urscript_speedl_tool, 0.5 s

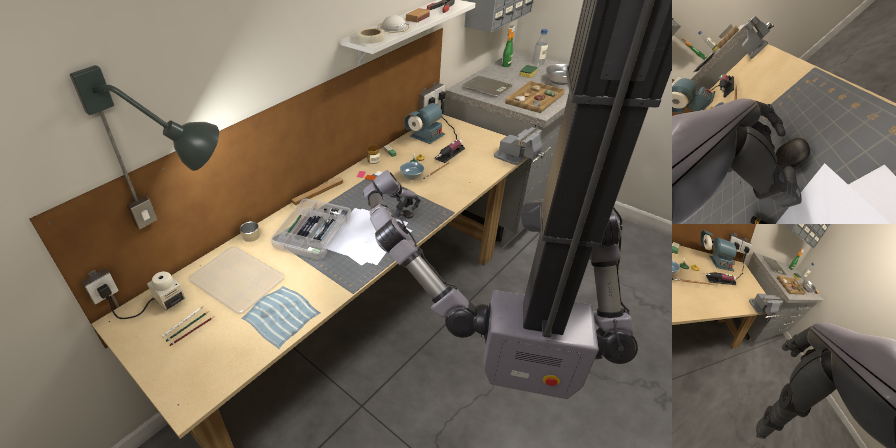R 761 924 1413, 0 100 0, 27 0 96, 96, tips 15 -12 123, 26 105 124, 5 106 125, -16 106 122, -40 102 103. L 205 1278 1633, -1 100 0, -76 -1 -65, 29, tips 16 -16 108, 24 -76 110, 5 -44 75, -11 -40 66, -27 -38 59. Base. Camera 1293, -4 63 78, 100 7 0

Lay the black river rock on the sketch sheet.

speedl(in_tool([0.000, 0.000, 0.000, 0.00, 0.00, 0.00]), a=5) # right
rq_move(0) # right
set_thumb([0.000, 0.000, 0.000]) # right
set_index([0.000, 0.000, 0.000]) # right
set_middle([0.000, 0.000, 0.000]) # right
set_ring([0.000, 0.000, 0.000]) # right
set_little([0.000, 0.000, 0.000]) # right
speedl(in_tool([0.001, 0.000, 0.018, 0.00, 0.00, 0.00]), a=5) # left
rq_move(178) # left
set_thumb([0.000, 0.000, 0.000]) # left
set_index([0.000, 0.000, 0.000]) # left
set_middle([0.000, 0.000, 0.000]) # left
set_ring([0.000, 0.000, 0.000]) # left
set_little([0.000, 0.000, 0.000]) # left
set_base([0.000, 0.000, 0.000])
